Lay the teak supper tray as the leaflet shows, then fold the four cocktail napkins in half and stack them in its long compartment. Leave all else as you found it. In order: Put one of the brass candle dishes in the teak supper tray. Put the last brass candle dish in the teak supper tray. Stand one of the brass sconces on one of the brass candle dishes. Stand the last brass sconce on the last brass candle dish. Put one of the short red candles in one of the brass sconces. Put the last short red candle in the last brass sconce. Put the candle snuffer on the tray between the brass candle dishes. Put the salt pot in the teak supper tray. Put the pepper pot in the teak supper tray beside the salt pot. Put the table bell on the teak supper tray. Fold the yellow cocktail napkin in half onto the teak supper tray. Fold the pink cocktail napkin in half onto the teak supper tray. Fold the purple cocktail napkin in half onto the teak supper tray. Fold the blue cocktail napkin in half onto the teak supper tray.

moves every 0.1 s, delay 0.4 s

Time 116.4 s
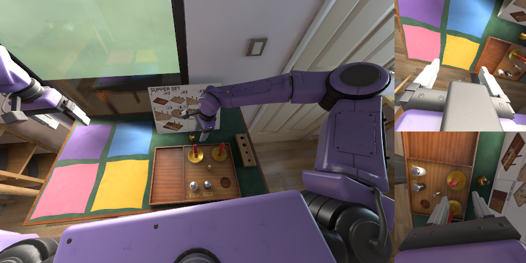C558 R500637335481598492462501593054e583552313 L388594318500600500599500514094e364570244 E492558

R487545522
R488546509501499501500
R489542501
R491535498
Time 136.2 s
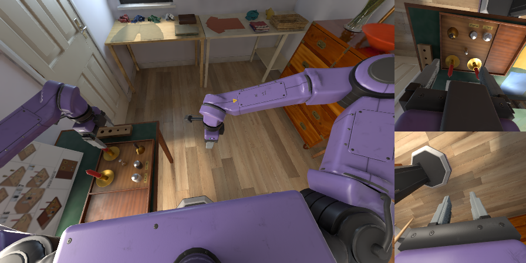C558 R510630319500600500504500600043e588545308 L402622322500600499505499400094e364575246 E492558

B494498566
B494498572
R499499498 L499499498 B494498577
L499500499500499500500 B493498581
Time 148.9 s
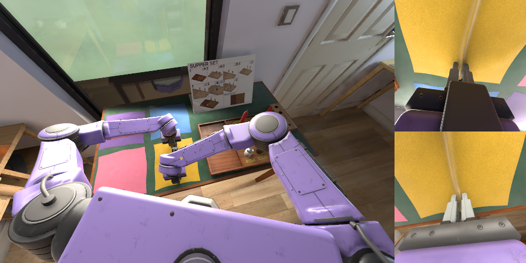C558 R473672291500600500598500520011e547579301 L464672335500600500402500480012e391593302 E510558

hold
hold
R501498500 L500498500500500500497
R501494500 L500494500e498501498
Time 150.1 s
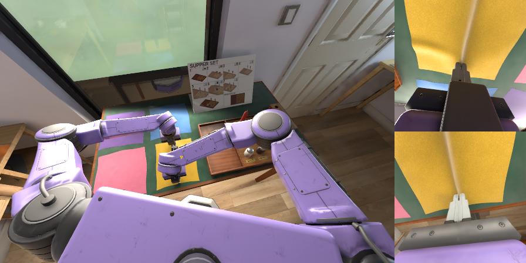C558 R473668291500600500598500520002e548576301 L464668335500600500402500480002e390592301 E510558

R500472500 L500472500
R500472500 L500473500
R500473499 L501472500
R501473499 L500472500
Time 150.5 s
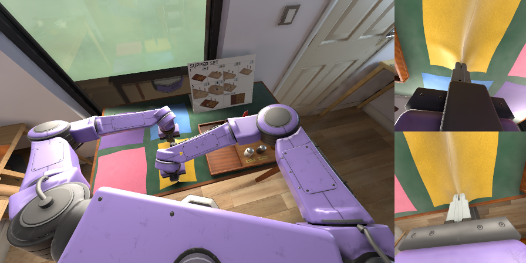C558 R473660291500600500598500520002e549571301 L464660335500600500402500480002e388589301 E510558

R500473500 L500472500
R501473500 L500473500
R500473500 L500474500
R500475500 L501475500
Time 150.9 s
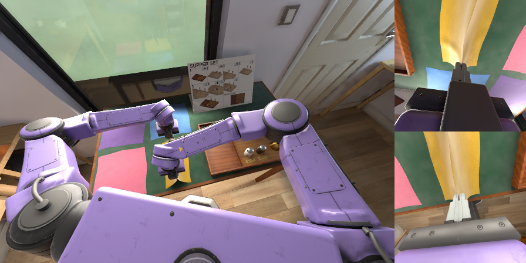C558 R473651291500600500598500520002e551567301 L464651335500600500402500480002e388585301 E510558

R500478500 L500478499
R500482500 L500481500
R500488500 L500488500
hold
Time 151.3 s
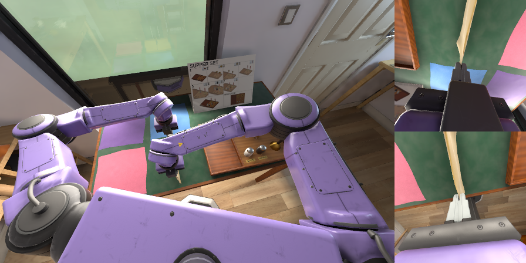C558 R473643291500600500598500520002e552562301 L464643335500600500402500480002e387582301 E510558

hold
hold
hold
hold
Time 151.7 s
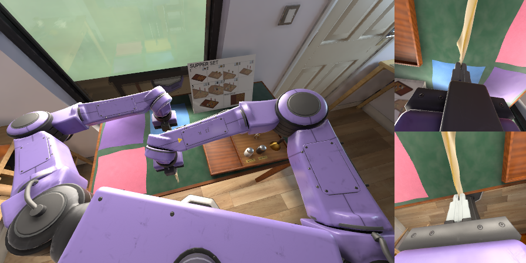C558 R473637291500600500598500520002e553559300 L464637335500600500402500480002e387579302 E510558

hold
hold
hold
hold
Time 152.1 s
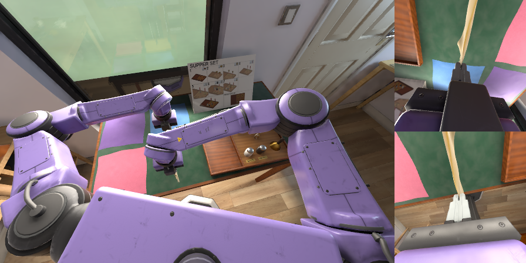C558 R473636291500600500598500520002e553559300 L464636335500600500402500480002e387579302 E510558

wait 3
R504499501 L504499501
R508499503 L508499503
R513498505 L512499505e509505508
R516499506500500499500 L516499507500500499500
R520498508 L519498508
R522498510500500498500 L522498510501499498500
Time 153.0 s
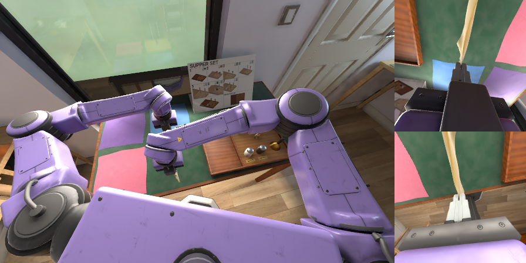C558 R473636291500600500598500520002e553559300 L464636335500600500402500480002e387579302 E510558

R526498511 L526497511
R530498512500500498500 L529497512
R534497514500500498500 L533497514501500498500
R536497515 L536497515
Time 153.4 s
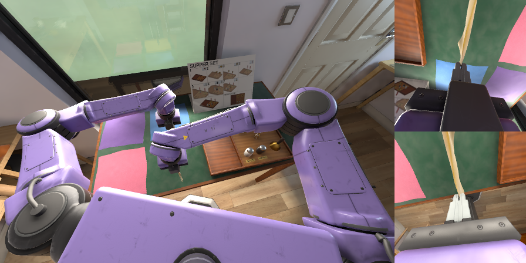C558 R477636292500600500598500520002e557558300 L468636337501600500402500480002e390580305 E510558

R539496516501500498500 L539497516501500497500
R541497517501500497500 L541496517
R543497516 L542497516501500497500
R543498516500500496500 L543498516501500497500
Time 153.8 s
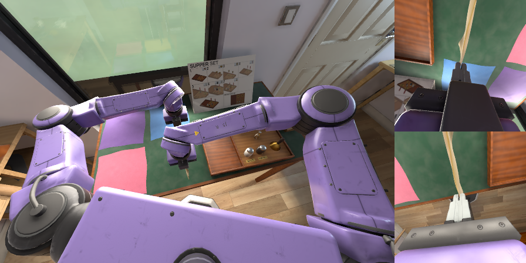C558 R486635296502600500598498520002e565556300 L476635340502600500402502480002e397581310 E510558

R544499515500499496500 L544499515501500496500
R544501515501499495500 L545500515501500496500
R545501514501499495500 L545500514502499495500
R545501514501500495500 L545501514502499495500
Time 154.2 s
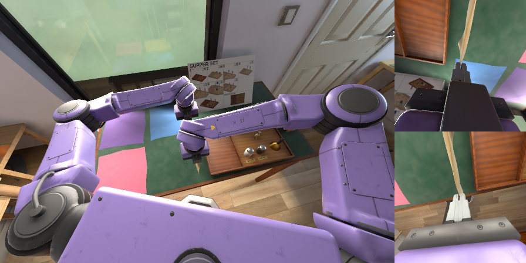C558 R498634301504600501598496520002e576554297 L488634345504600501402504480002e408581316 E510558

R545501513501500495500 L545501513502499495500
R545501513501500495500 L545502513501500495500
R545502513501500495500 L545502513501500495500e539508503
R544502513501500495500e523491483 L544503513502500494500
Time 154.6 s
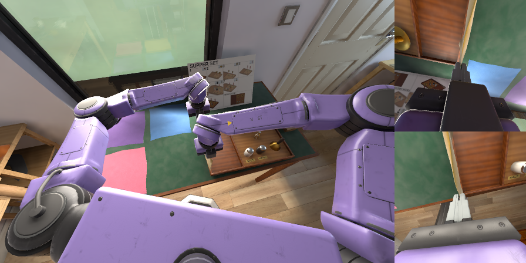C558 R511634306508600502597492521002e585552294 L502634350508600501402508480002e419582320 E510558

R543503512501500495500 L542504512502500494500
R540504511501500495500 L540505511502500494500
R537506509501500495500 L536506509501500495500
R533508508501500495500 L533507508501500495500
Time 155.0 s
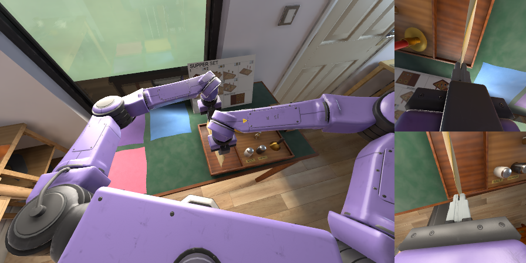C558 R525635310513599503597487521002e593549289 L516635354513599502403513479002e431584322 E510558

R530508507501500495500 L529508507501500495500
R526509505501500495500 L525509506502500495500
R521509504501500496500 L521509504
R516509503501500496500 L516509503501500496500
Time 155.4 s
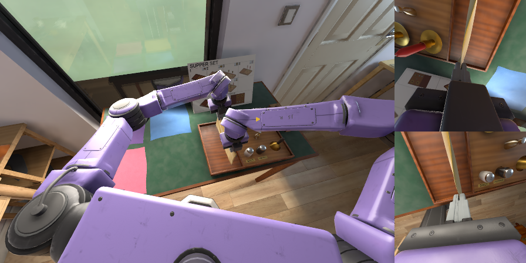C558 R538636314518598504596482521002e599548284 L528636358518598504404518480002e442586321 E510558

R511509502 L511509502
R507509502501500498500 L506509501
R503507501 L503507501501500498500
hold
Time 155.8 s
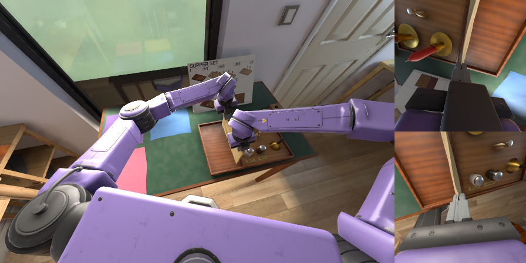C558 R546639316522597505595477521002e602548282 L537638360522597505405523480002e449588320 E510558

hold
L500500500
hold
hold
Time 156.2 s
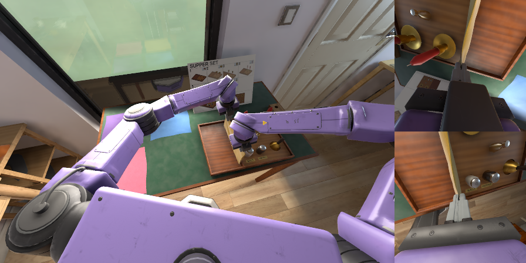C558 R549641316525597505595475520002e602548282 L539641360525597505405525480002e451589319 E510558

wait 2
R498502499500500499500 L498502499
R495504499 L496505499
R492507498500500498500 L492508498500500499500
R490509498 L490510498
R488510498501500498500 L488510497500500498500
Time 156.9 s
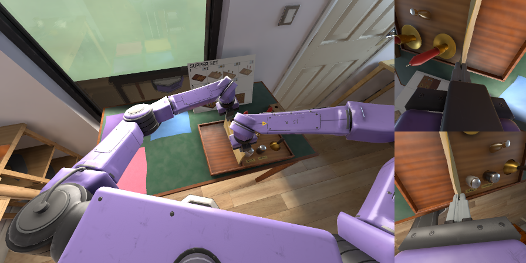C558 R549642316525597506595475520002e602548282 L540642360526596506406526480002e450590319 E510558

R487511497501500498500 L487510497500500498500
R486511496501500498500 L486510497500500497500
R485510496501500498500 L485510497
R485510497500500498500 L485510497501500497500
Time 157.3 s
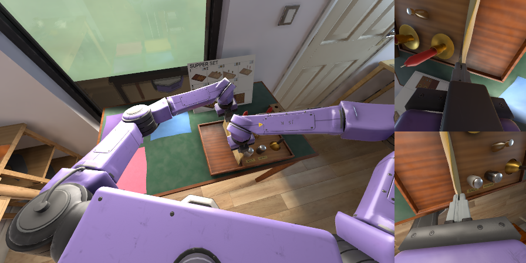C558 R547644316526596506594473520002e600549284 L538644360526596506406527480002e448591319 E510558

R485510497500500497500 L485510496501500497500
R485510497 L485511497
R485510496501500497500 L485510497500500497500
R485511496 L486511497
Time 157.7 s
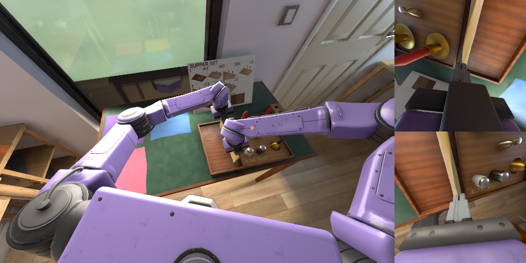C558 R543647315528596506594471520002e596551288 L534647359529596506406529480002e442594319 E510558

R486511497501500498500 L486511497500500497500
R486511497501500498500 L486512497
R487512497501500498500 L486512497501500498500
R486512497501500497500 L486512497501500498500
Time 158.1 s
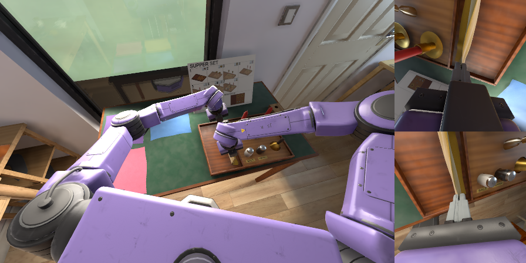C558 R539650314531595506593468520002e590553292 L529650358531595507407532480002e436597318 E510558

R487512497 L487512496501500497500
R487512497500500498500 L487512497
R487512497500500498500 L488513497500500497500
R488513497500499498500 L488513497
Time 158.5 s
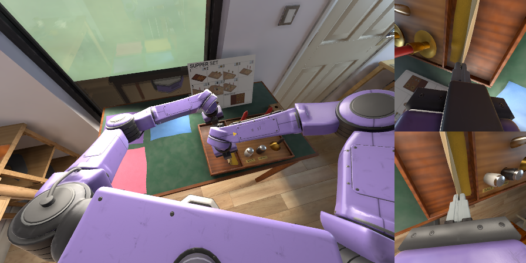C558 R535654313533594507592466520002e585555295 L525653357534594507408534480002e431600317 E510558

R488514497501499498500 L488514497500500498500
R489514497501500498500 L488514497501500498500
R489514497501500498500 L489515497501500498500e488512491
R489514497 L489514497501500498500
